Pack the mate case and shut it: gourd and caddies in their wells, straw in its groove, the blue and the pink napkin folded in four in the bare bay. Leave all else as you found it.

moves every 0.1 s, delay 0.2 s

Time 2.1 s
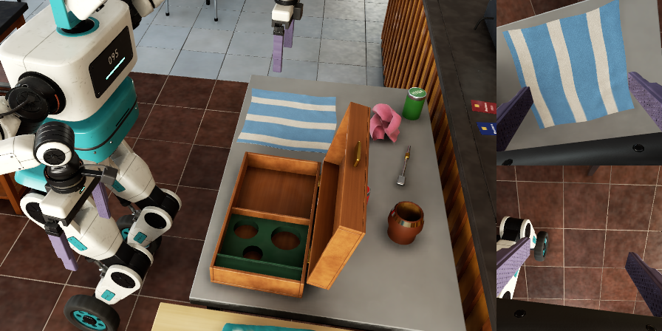C544 R421707409500600500473500404128e348652396 L528693565500600500527500596128e475639617

hold
R500498500 L500498500
R500492500e500492500 L500492500e500492500
R500484500e500483500 L500484500e500483500
R500478500e500479500 L500478500e500478500
R500474500e501480499 L500474500e500478499
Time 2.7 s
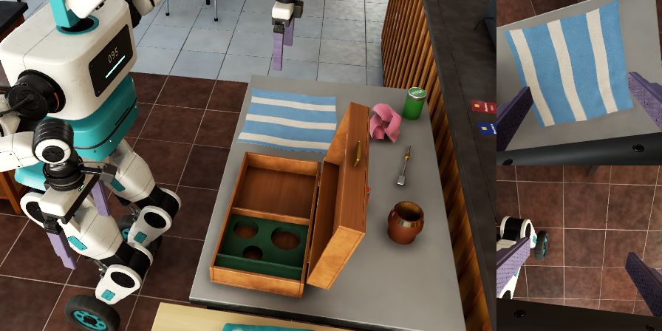C544 R421705409500600500473500404128e348651396 L528690565500600500527500596128e475638616

R500475500e501480499 L500474500e500478499
R500479500e500479500 L500478500e500479500
R500480500e500479500 L500480500e500479500
R500479500e500479500 L500480500e500479500
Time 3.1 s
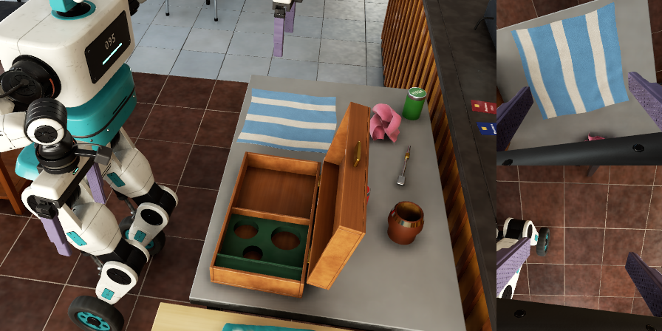C544 R421694409500600500473500404128e348642396 L528679565500600500527500596128e475628616

R500479500e500479500 L500480500e500479500
R500480500e500479500 L500480500e500480500
R500483500e499479500 L500482500e500481501
R500488500e498480501 L500488500e500484502
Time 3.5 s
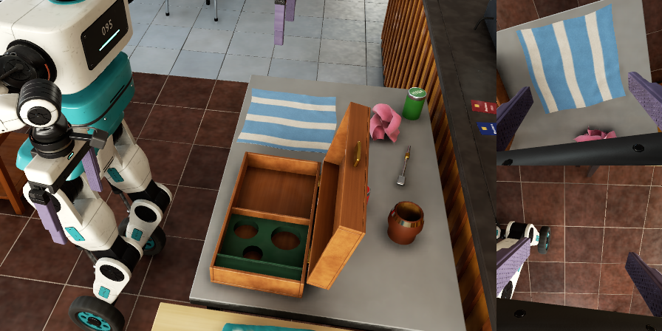C544 R421685409500600500473500404128e348632396 L528671565500600500527500596128e475619616

hold
hold
hold
hold
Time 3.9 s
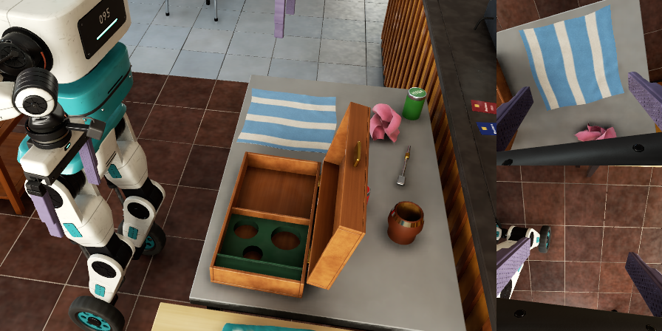C544 R421681409500600500473500404128e348625396 L528667565500600500527500596128e475612617

hold
hold
R502500502501500500500
R504500506503501499500
R507500512505503497500
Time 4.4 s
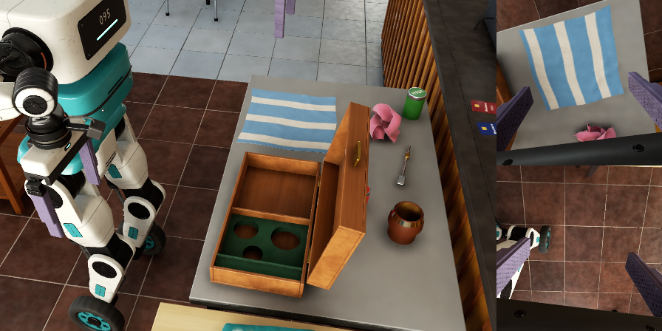C544 R421681409500600500473500404128e348625396 L528666565500600500527500596128e475613617

R511500517508504495500
R515499523511505495500
R519496529514507494500
R522493535516508493500
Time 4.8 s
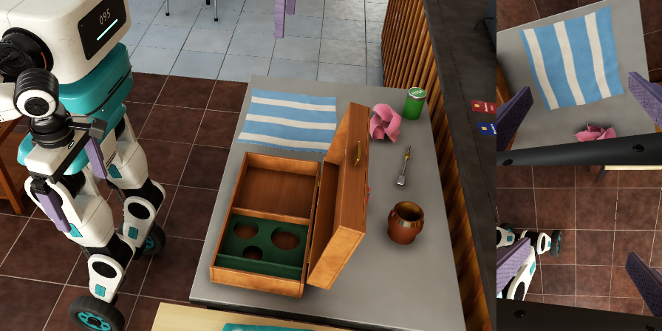C544 R424681414504600508470509405128e348626396 L528666565500600500527500596128e475613617

R525489541520510493500
R527483545523511493500
R529476547526513494500
R531468550530515495500e507510496
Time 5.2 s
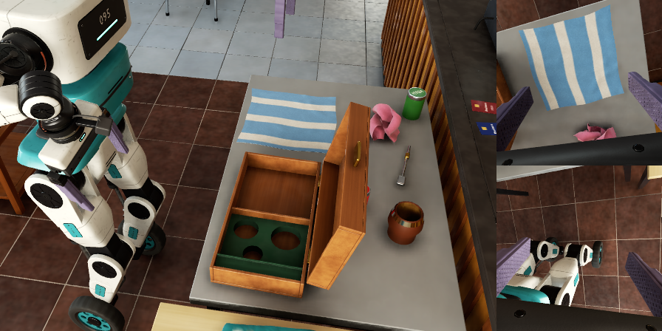C544 R433678429515594530461534415128e350628394 L528666565500600500527500596128e475613617

R532459549534516497500e508510496
R532449546537516500500e509510495
R532441542540517503500e510508496
R533434535542518506500e510508496
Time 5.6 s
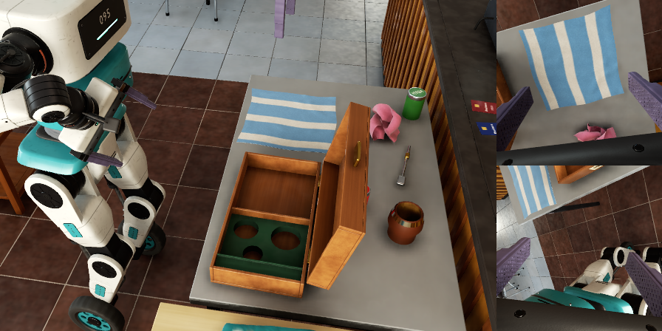C544 R446664450531572562448568447128e354632392 L528666565500600500527500596128e475613617

R533428525545517510500e511508496
R534425514548516513500e513508496
R536426502550515517500
R537430490552513521500
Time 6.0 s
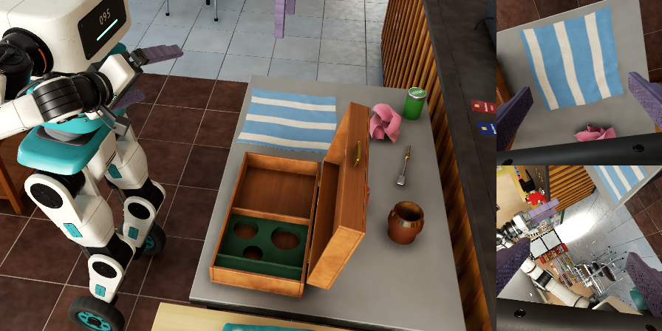C544 R460636466545529584434574509128e359636390 L528666565500600500527500596128e475613617

R539437479553511525500e515506497
R539449470554509529500e513502497 Le499498501
R536461464554507531500e510501498
R532474459553505532500e506501499
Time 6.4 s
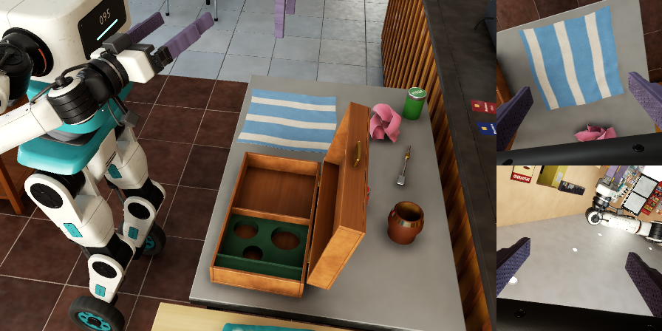C544 R476606463561483578425520563128e366640389 L528666565500600500527500596128e475612617

R530487457553503533500e502498500 L500499500e499500500
R528498458553502534500 Le500501500
R526510461553501534500
R523522466553501535500
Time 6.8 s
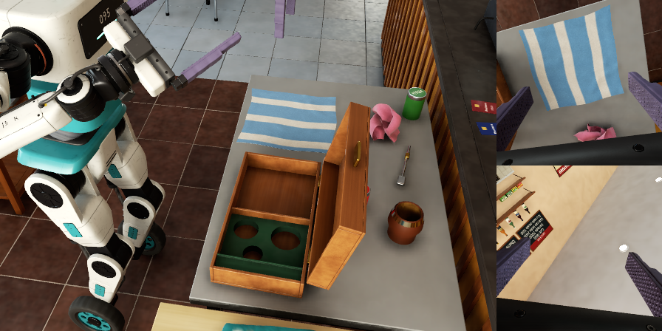C544 R490595446579467551441435549128e369640388 L528666565500600500527500596128e475612617

R518531473553501535500
R512539482551501535500
R507546491550501535500
R503551501548502537500e506496499 Le500501500
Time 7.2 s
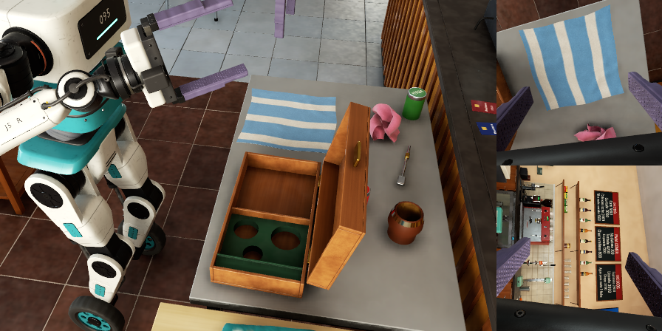C544 R500604432594483529489403478128e370639388 L528666565500600500527500596128e475612617

R502552511541503538500e515494499
R501546517531505536500e525491499
R499543518523506534500e529491499
R495538517517507532500e530486501
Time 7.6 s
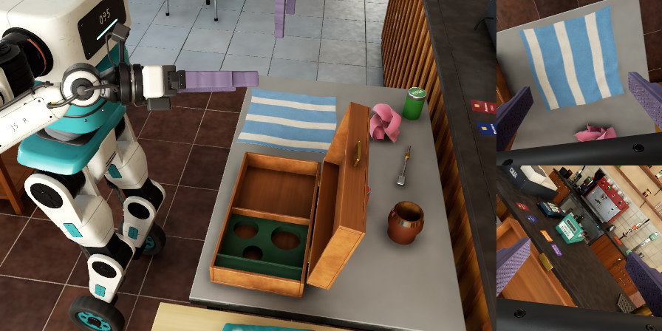C544 R502625432595519526533448421128e373638388 L528666565500600500527500596128e475613617

R489534516513508531500e528484502
R483529514509510530500e528482504
R479525510506511528500e525483505
R477520507504511526500e522482506
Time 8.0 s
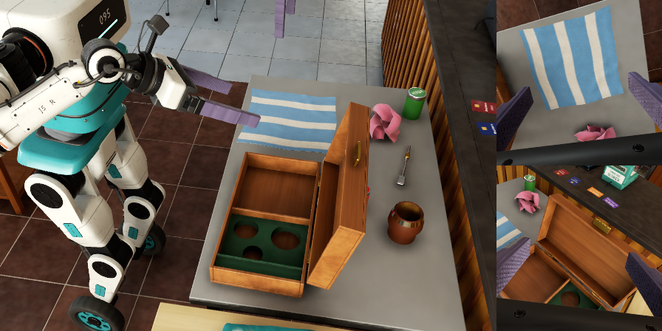C544 R500642440579555528538491408128e385632388 L528666565500600500527500596128e475613617

R476516504501511524500e520480507
R475512502499512522500e517481507
R474508500498512519500e516483508
R476504498497511517500e513485507
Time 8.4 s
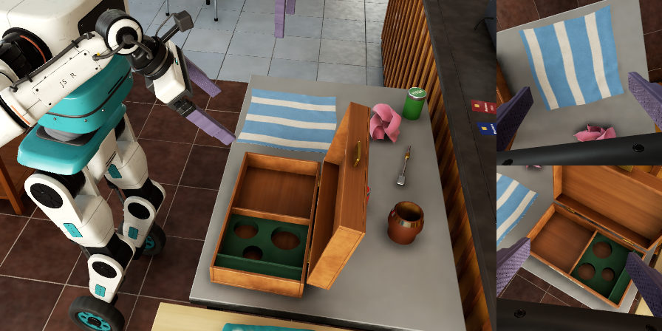C544 R490651443555581520522510403128e395624391 L528666565500600500527500596128e475613617

R478502496496510515500e510484507
R480500496496509513500
R482499496496508511500
R484498496496507509500
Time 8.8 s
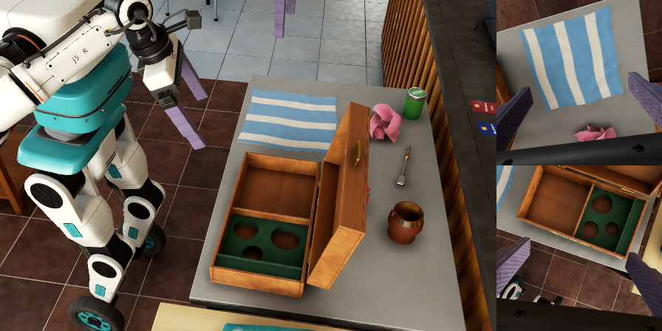C544 R479654442535593509502508400128e400617394 L528666565500600500527500596128e475613617

R488498497496506506500
R491498498497504505500
R494499498
R498499499500501501500
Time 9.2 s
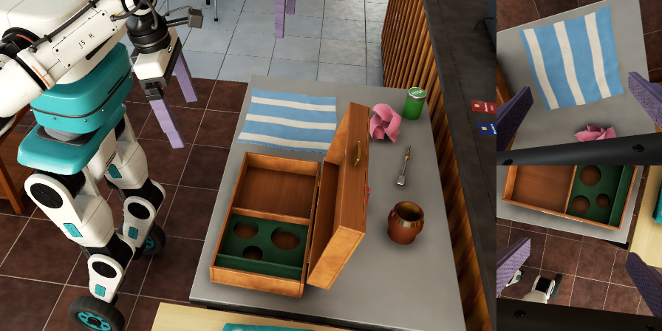C544 R473653441523597499490502401128e403613396 L528666565500600500527500596128e475613617

R499500500
hold
hold
hold
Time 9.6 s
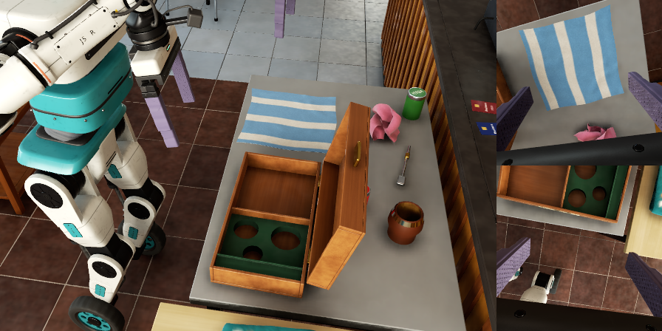C544 R471653440520598498488500401128e403613396 L528666565500600500527500596128e475613617

B501500503
B505500510
B510500521
L501501501 B516500533
R502500501 B521501544
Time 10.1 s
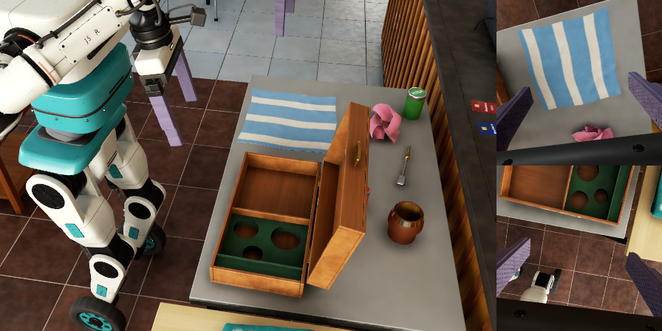C544 R474652442520598498490501401128e406613396 L528666567500600500525500597128e475613617

R502500501 B525502553
B528502561
L500500501 B531502568
L500500501 B534502573
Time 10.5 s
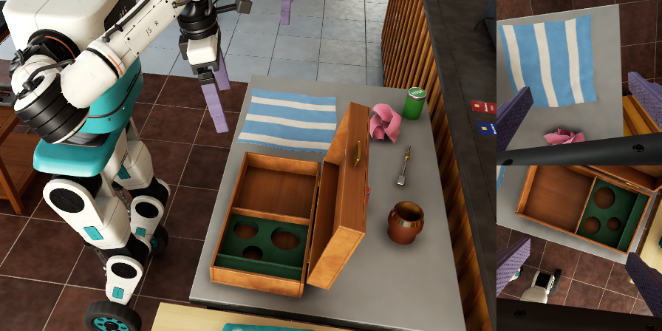C544 R495653454520598501504501400128e431613399 L531666586500600500511500599128e471613627

B535502576
R501500501499500500500 B536502577
R500500501 B536503577
B535503575
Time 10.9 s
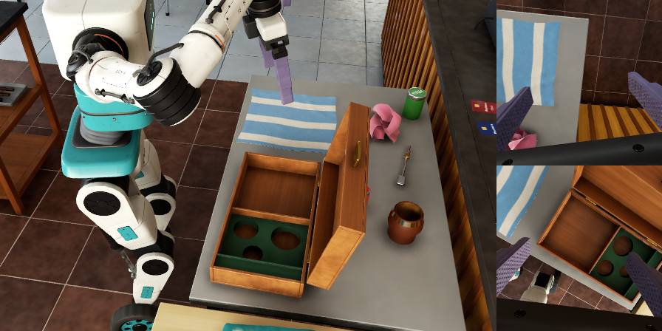C544 R523653478519598506526500404128e472613410 L528666615500600500488500599128e461613641

B533502571
L499500500 B530502566
B527502559
B523501551
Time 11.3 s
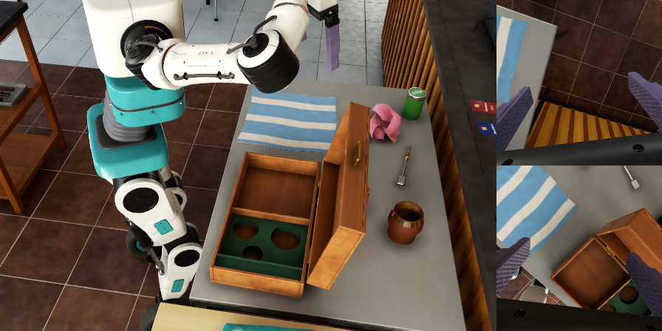C544 R546653508517598509547500412128e512612431 L520666643500600500466500594128e448613653

B519501542
R499500498 L500499498 B514500531
B509500519
L501499499 B504500508
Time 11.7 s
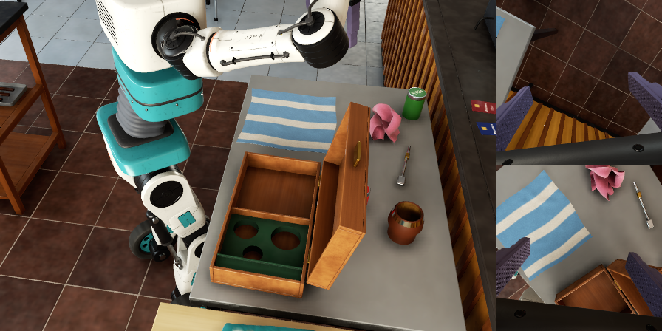C544 R556653530516598511560500420128e536612451 L511666660500600500453500588128e437613660

R500499498 L501499499
hold
hold
hold
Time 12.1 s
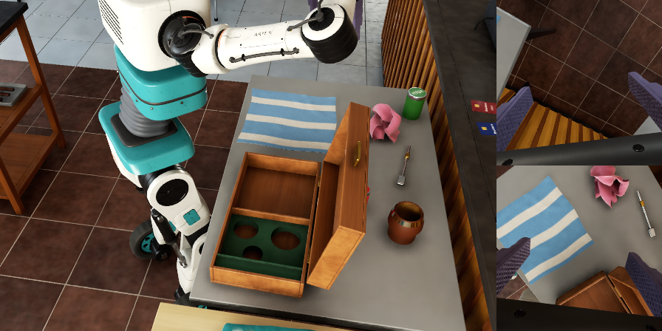C544 R557653533516598512561500421128e541613455 L510666662500600500451500587128e436613661

hold
R512510504501500499497 L493517496500492500500
R525520509502500498493 L486534492500484500495
R534527513502499498500 L484541491500482500500
R537529514502499497490 L484540490500482500493
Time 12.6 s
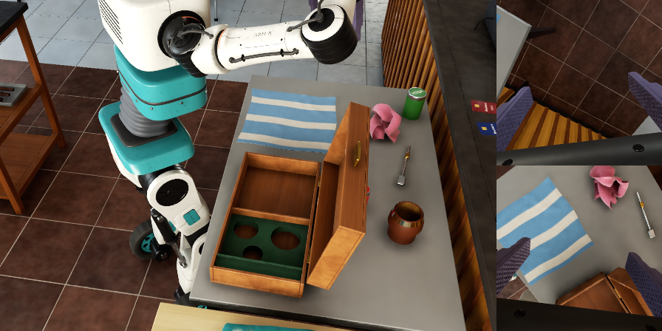C544 R559654534517598513562500421128e541613455 L508669661500600500447500585128e434614662

R538531514502500496500 L484540490499482500500
R539531514503500496496e507511508 L483540491499482500500e485511505
R539530514503499496500e506510508 L483540491499481500497
R539530514503499496496 L485536491500481500495
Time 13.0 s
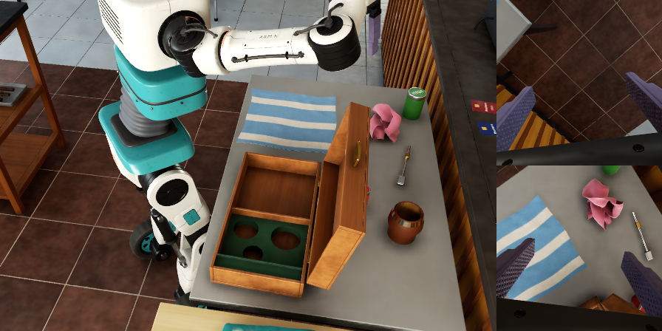C544 R575667540520597515562500422116e544619458 L501687657500600500425500567121e427621666

R539531514503499497500 L491523494500482500500
R539531514503499497495 L497508498500482500500
R539530514503500496500 L500500500500482500500
R539530515503500495496 L500499500500482500495
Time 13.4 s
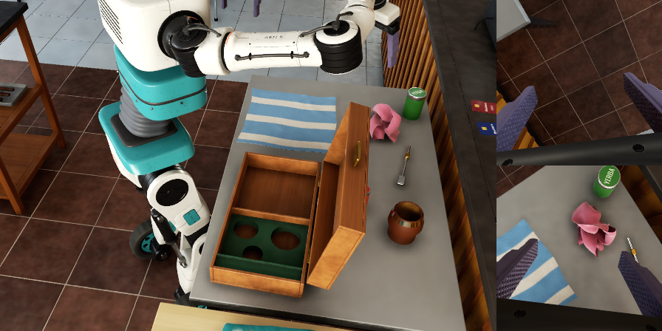C544 R591680546523595520563500423108e548625464 L495702653500600500410500543116e422625667

R539530515503499496500e507512522 L500500500500482500500
R540530515503499496496 L500500500499482500500
R540530514503500496500 L500500500499482500500
R538530514503500496497 L500500500500482500495
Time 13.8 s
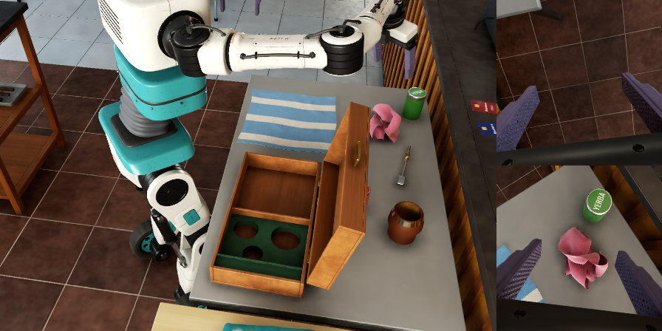C544 R608694553527593523564500423099e551631473 L495702653500600501401500516111e422625667

R535527513503500496500 L500500500500482500500
R529522511502500496500 L500500500500483500500
R517513507 L500500500500489500500
R506503503501500499500
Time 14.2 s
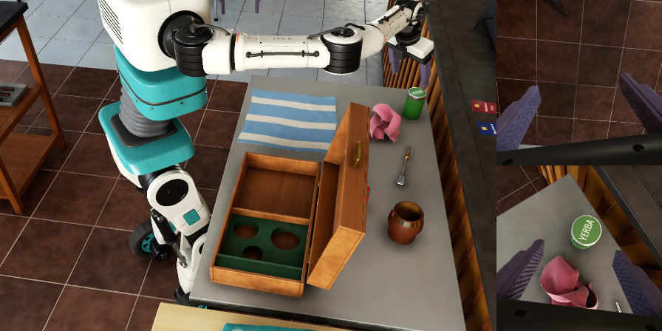C544 R624707559531591527565501424092e553639485 L495702653500600500401500488106e422625667

hold
hold
R503511503500500499495 L500500500500492500497e500495499
R506523505500500500490 L500500500500484500495
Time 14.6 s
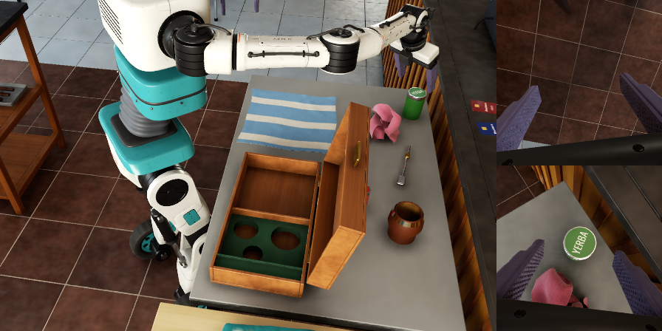C544 R629710560533590528565500424092e553642490 L495702653500600500402500479106e422625667

R507529506 L501500500500482500500
R508527505500500500494 L500500500500482500500
R508526505500500499500 L500500500500482500500
R507524505500500499483 L500500500500482500495
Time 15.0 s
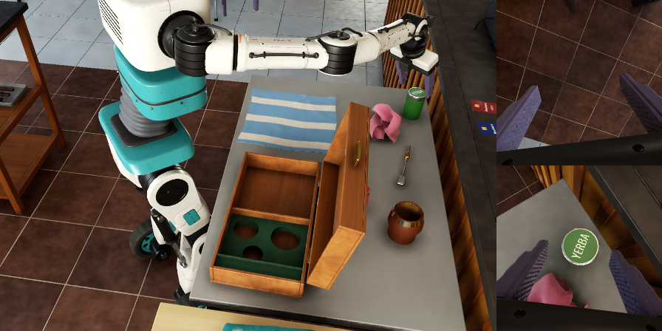C544 R631718562532590528565501424082e552647495 L495702653500600500408500461106e422624667

R504516503 L500500500500482500500
R502505501500500499483 L500500500500482500500
L500500500500482500500
L500500500500483500500
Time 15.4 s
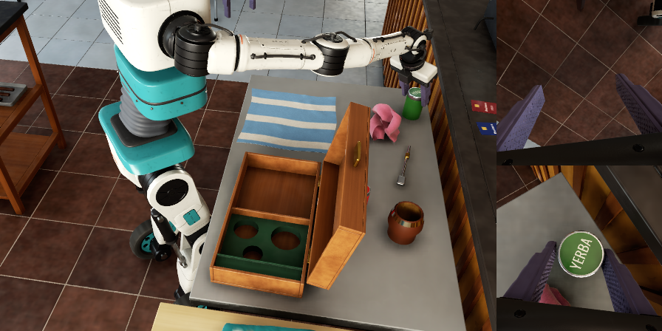C544 R633728564533590528565500424061e550653504 L495702653500600500422500437096e422624667

L500500500500489500500
L499500500500496500497
R500500500
L500500500
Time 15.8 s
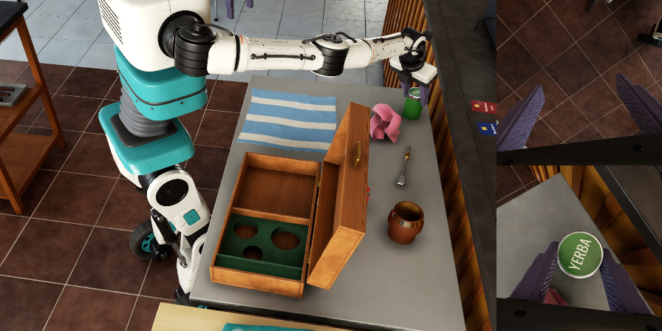C544 R633728564533590528565500424054e550653504 L495702653500600500439500420096e422624667

hold
hold
hold
R500482501 L500500500500493500500
R499463501500498501500 L500500500500485500496e500496499
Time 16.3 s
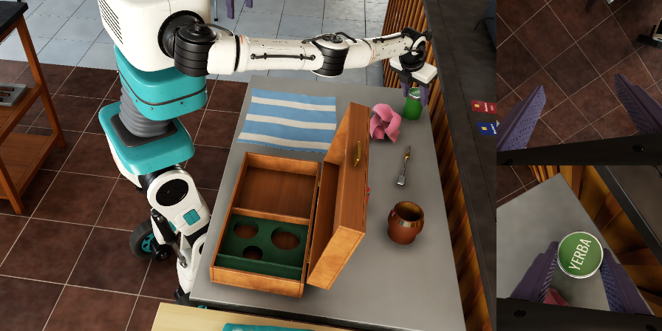C544 R633728564533590528565500424054e550653504 L495702653500600500440500420093e422624667

R497450501500494501500e504472488 L499499500500482500500
R491449500500490500500e505472480 L500499500500481500494
R481453492500487500500e505476461 L500500500500481500500
R470462482501485500500e503480446 L500500500500482500497
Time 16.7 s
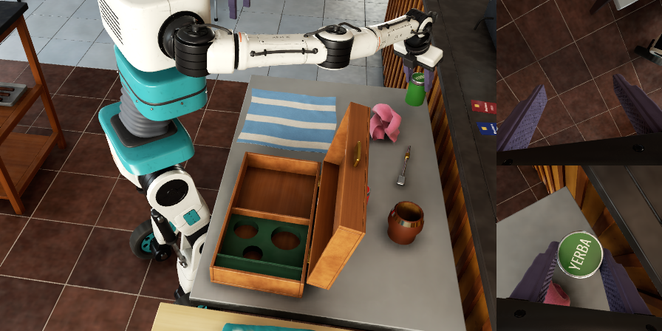C544 R632712565531590530570500428054e551646500 L495701653500600500458500409087e422623667

R461473474501484501500e498485440 L500500499500482500500
R456483470500484501500 L500500500500482500500
R454491469500484501500 L500500500500482500500
R454495468500485501500 L500500500500482500495
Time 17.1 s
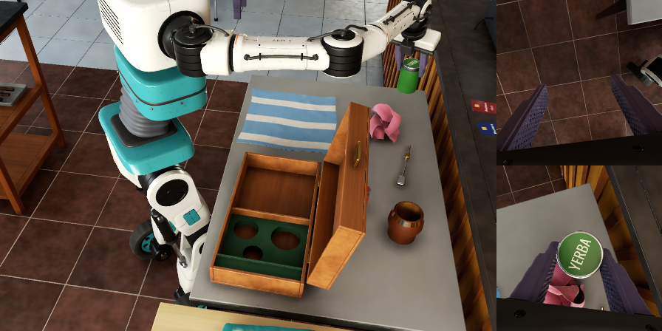C544 R619697556524590536584499445054e552637479 L495702653500600500485500401084e423622667

R454498467500486501500 L500500500501482500500
R454500467500486501500 L500500500501481500500
R453502467500486501500e476501457 L500500500500481500500
R453502467500486501500 L500500500500482500495
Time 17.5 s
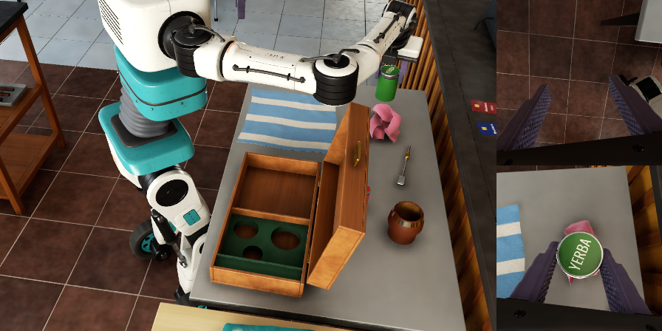C544 R599695542516590541593499465054e546637455 L495702653500600500513500401079e423622666

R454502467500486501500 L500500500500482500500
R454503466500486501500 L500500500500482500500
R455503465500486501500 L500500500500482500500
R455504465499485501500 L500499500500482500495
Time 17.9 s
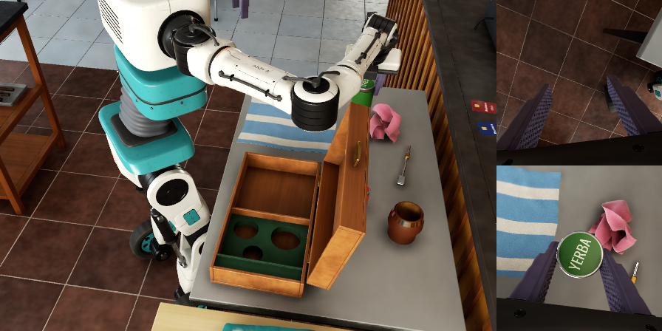C544 R579695527508590543599499484054e535638437 L495702653500600500541500409074e423621666

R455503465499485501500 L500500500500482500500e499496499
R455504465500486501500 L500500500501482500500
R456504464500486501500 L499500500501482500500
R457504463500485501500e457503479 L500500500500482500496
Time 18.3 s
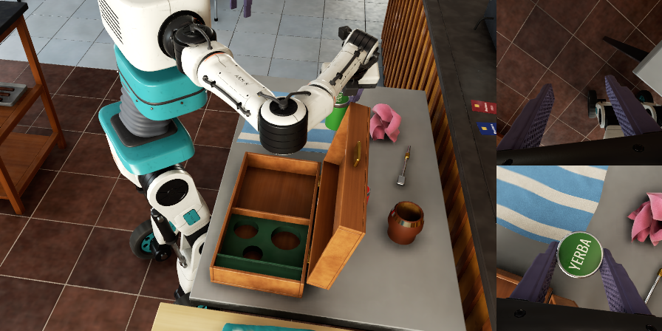C544 R560697511498590543600499506054e519640423 L495702653500600500565500424069e423621666

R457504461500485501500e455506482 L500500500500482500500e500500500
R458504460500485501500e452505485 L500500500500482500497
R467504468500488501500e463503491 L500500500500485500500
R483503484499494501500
